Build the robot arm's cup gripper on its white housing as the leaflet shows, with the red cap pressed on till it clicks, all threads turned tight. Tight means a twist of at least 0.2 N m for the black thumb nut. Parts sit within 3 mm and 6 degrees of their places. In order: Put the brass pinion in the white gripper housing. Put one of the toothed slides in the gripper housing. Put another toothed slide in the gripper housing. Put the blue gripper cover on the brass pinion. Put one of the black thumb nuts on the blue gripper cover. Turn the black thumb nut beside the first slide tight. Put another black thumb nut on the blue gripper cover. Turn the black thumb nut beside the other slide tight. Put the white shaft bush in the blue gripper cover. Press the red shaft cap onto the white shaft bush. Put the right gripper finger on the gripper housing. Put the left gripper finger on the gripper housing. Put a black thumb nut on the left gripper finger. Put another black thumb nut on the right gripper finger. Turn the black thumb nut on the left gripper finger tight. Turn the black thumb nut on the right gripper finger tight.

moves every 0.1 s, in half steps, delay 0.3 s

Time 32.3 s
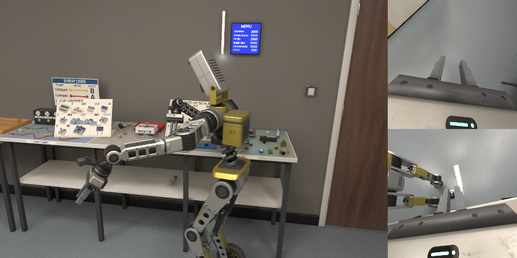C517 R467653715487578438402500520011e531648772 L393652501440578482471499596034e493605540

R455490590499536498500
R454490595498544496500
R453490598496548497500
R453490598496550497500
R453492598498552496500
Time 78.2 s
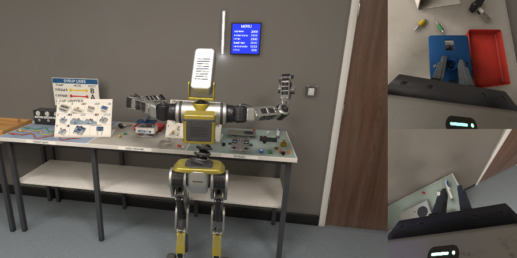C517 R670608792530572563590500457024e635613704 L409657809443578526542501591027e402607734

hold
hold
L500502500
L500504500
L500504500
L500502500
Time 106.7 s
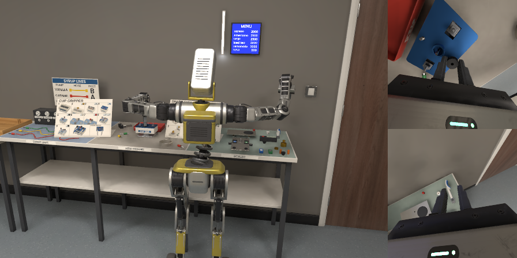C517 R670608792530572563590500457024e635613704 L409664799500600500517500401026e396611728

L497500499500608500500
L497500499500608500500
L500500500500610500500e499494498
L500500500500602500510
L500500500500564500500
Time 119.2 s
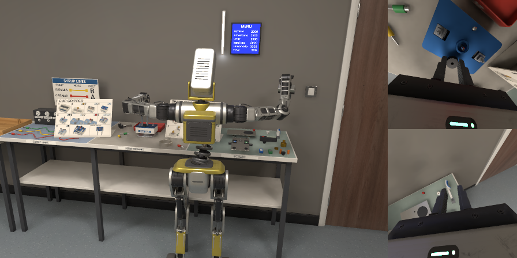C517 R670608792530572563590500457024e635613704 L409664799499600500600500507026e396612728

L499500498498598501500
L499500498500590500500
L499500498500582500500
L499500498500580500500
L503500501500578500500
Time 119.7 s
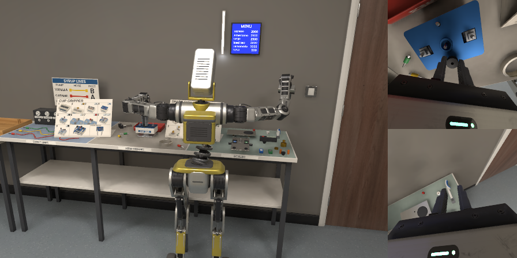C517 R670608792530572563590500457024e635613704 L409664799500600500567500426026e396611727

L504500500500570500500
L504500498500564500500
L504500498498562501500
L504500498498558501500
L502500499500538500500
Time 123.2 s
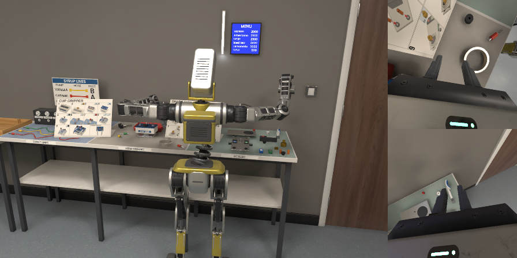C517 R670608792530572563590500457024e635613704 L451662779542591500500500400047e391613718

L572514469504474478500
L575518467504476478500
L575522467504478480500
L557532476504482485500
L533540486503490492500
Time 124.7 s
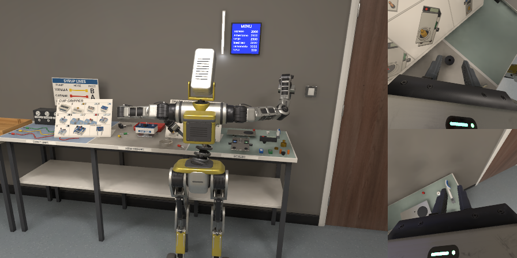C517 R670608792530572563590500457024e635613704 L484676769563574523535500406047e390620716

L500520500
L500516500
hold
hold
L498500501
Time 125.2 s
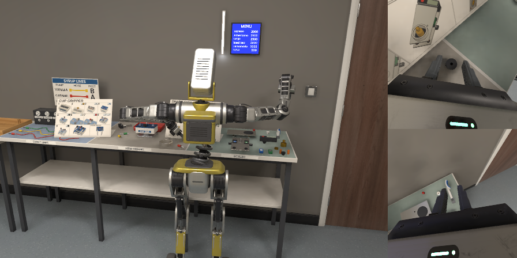C517 R670608792530572563590500457024e635613704 L486682771563574523534499406047e393623720

L498500501501500502460
L500500500501500502460
L502500499500500500460
L500500500500500500490
L500500500500500500490
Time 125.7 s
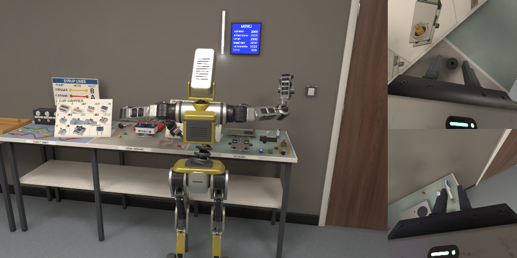C517 R670608792530572563590500457024e635613704 L486683771562575523534500406032e393623720

L500500500500500500490
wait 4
L500478500
L496452502500498500500e490476494
L482436513500490500500
L462432528500478500500
L445438541500468500500
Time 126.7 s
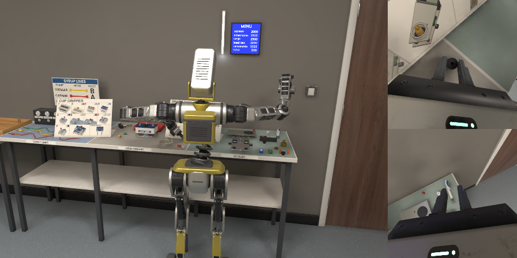C517 R670608792530572563590500457024e635613704 L486681771562575523534500406026e393623720

L430446553500460500500
L422454559500454500500
L419458561500450500500
L418462559500446500500
L415464558500442500500
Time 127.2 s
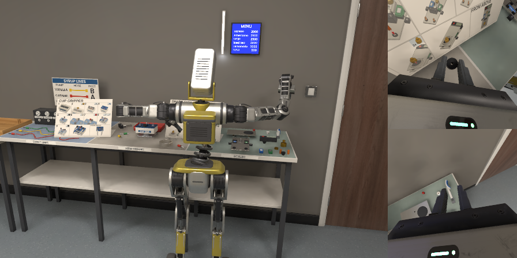C517 R670608792530572563590500457024e635613704 L474664779555575536555500416026e389616713

L412470560501442502500
L412474560501442502500
L412480560500442500500
L410482561500444500500
L409488559500446500500e510496524
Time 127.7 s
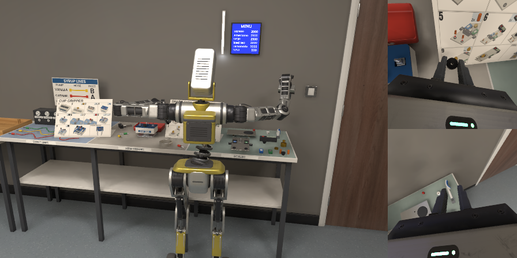C517 R670608792530572563590500457024e635613704 L451654795531575559589500454026e386613709

L410494556500450500500e511494526
L412498553501456502500
L421504548501464502500
L439514539500472500500
L458524528500482500500
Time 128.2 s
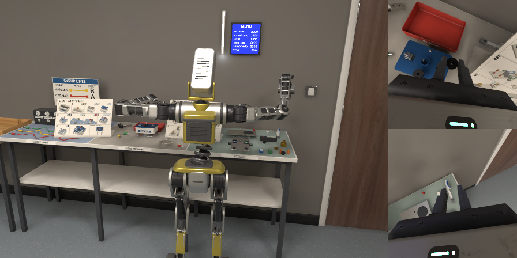C517 R670608792530572563590500457024e635613704 L426650810498575566600499503026e388612713

L478530513501490502500
L493530504
L500518500500500500500
hold
hold
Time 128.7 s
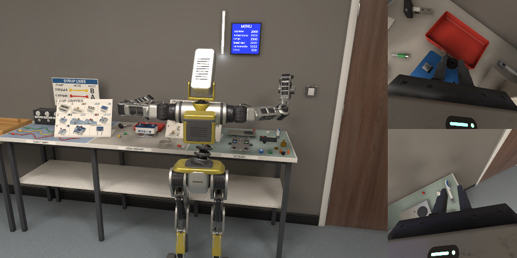C517 R670608792530572563590500457024e635613704 L412655819483575564597500526026e391614718

hold
L502502499
L502504499
L502506499
L503506501
L503508501
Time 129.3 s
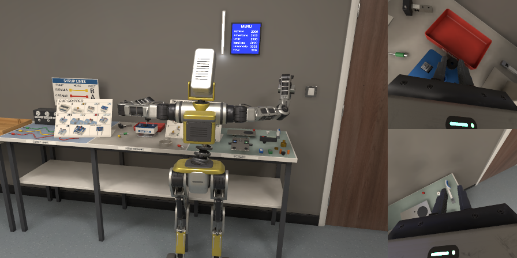C517 R670608792530572563590500457024e635613704 L412657819483575564597500526026e391614718

L500510500
L500510500
L500510500
hold
hold
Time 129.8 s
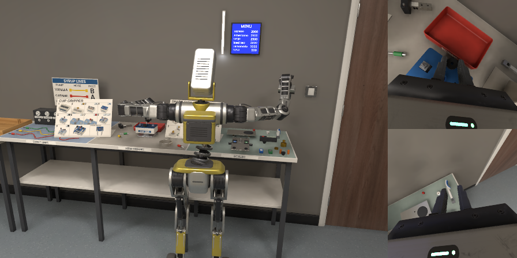C517 R670608792530572563590500457024e635613704 L412660819483575564597500526026e391615719

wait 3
L502502499
hold
hold
L502504499
L502506499
L502508499
L502510499
L502512499
L503510501
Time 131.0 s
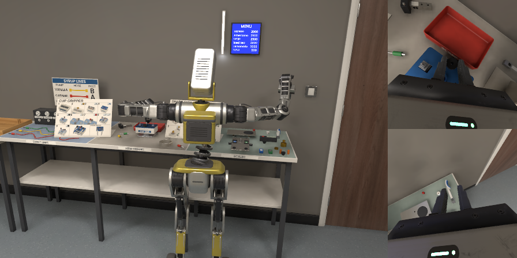C517 R670608792530572563590500457024e635613704 L412660819482574564597500526026e391615719

L502504499
L504504498
L504506498
hold
hold
L504506498499500498510
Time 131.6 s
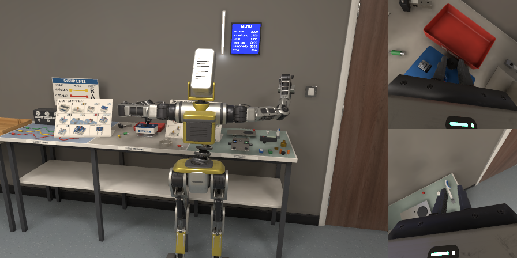C517 R670608792530572563590500457024e635613704 L412662819482575564597500526026e391616719

hold
hold
hold
L499498503493500499500
L497498504480500496500
L499498503472500494500
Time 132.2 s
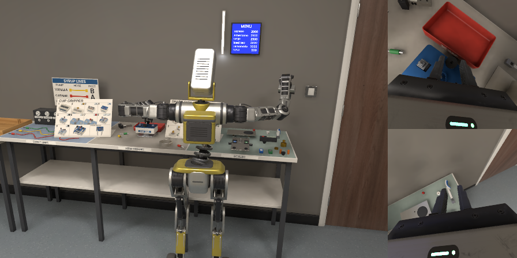C517 R670608792530572563590500457024e635613704 L412663819483575564597500526036e391616719

L500500500470500493500
L502502499469500491500
L502502499469500491500
L501502497470500493500
L500502496470500493500
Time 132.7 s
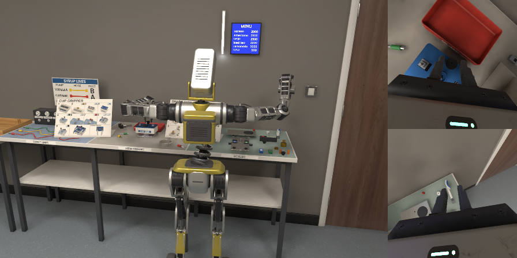C517 R670608792530572563590500457024e635613704 L412663819487587547597500526036e394615724

L501502497470500493500
L501502497468500494500
L501504497468500494500
L501504497470498493500
L501502497477498494500
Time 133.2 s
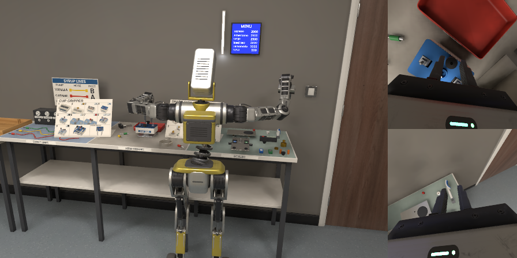C517 R670608792530572563590500457024e635613704 L412664818495598520597500526036e403614735

L499500498487500497500
hold
hold
hold
L500500500500460500500
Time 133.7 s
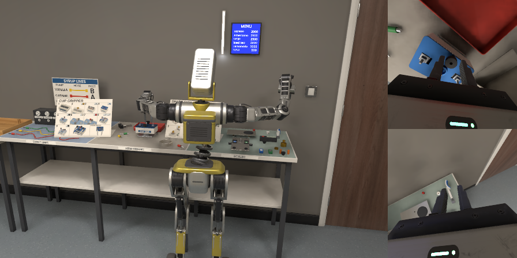C517 R670608792530572563590500457024e635613704 L413664818500600499597500526036e416612746

L500500500500418500500
L500500500500402500500
L500502500500402500500
L500502500500402500500
L500500500501402502500
L500498500500402500500
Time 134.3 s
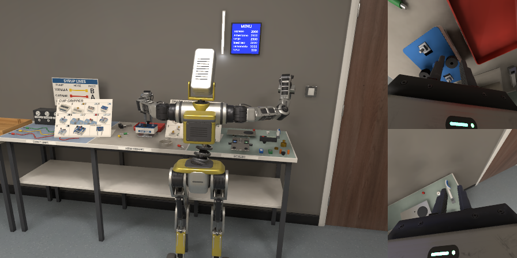C517 R670608792530572563590500457024e635613704 L413664818500600500574500567036e416612746

L500500500500402500500
L500500500500402500500
L500500500500402500500
L500500500500402500500
L500500500500402500500
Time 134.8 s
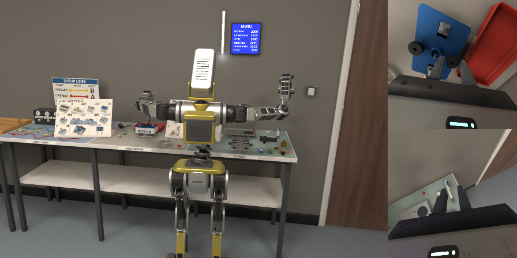C517 R670608792530572563590500457024e635613704 L412664818500600500491500600036e416613746

L500500500500402500500
L500500500500408500500e499496498
L500500500500442500500
L500500500500478500500
L500500500
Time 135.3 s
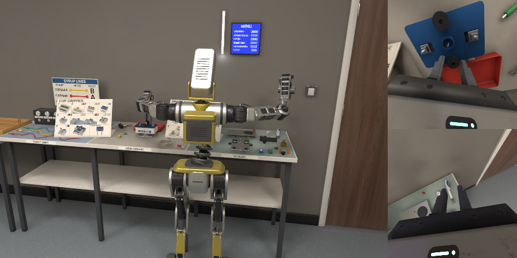C517 R670608792530572563590500457024e635613704 L413664818500600500416500554036e416613746

L500500500500500500464
hold
L504500500499502498500
hold
L504500498499508498500
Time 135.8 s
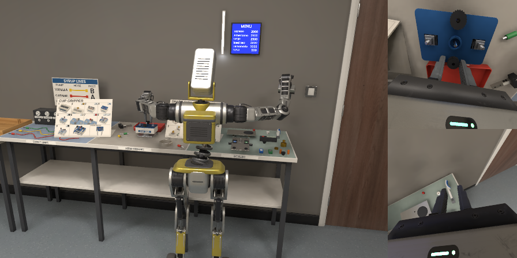C517 R670608792530572563590500457024e635613704 L412664818499600500405499530026e416613746

L504500498499546498500
L504500500499588498500
L504500500499608498500
L504500500499612498500
L504500498499612498500
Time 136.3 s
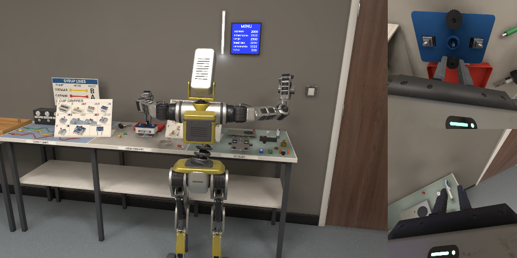C517 R670608792530572563590500457024e635613704 L412664818500600500410499543025e416613746

L504500498500612500500
L504500500500612500500
L504498500497612499500
L504498500500612500500
L504498500500612500500
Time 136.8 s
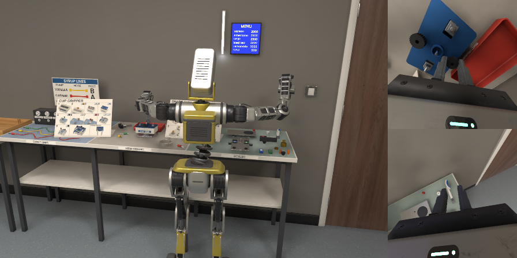C517 R670608792530572563590500457024e635613704 L412664818500600501488499599025e415612745

L504498500500612500500
L504498500500612500500
L504498500500612500500
L504498500500612500500
L504498500500612500500
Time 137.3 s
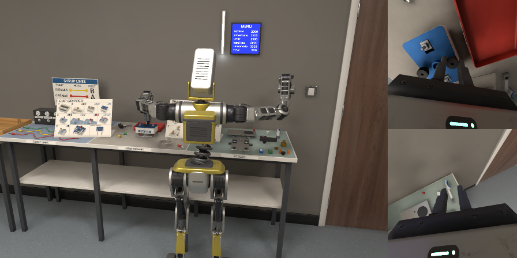C517 R670608792530572563590500457024e635613704 L412664818500600500578500562025e415612746

L504498500500612500500
L504498500500612500500
L504498500500612500500
L504498500500612500500
L504498500500612500500
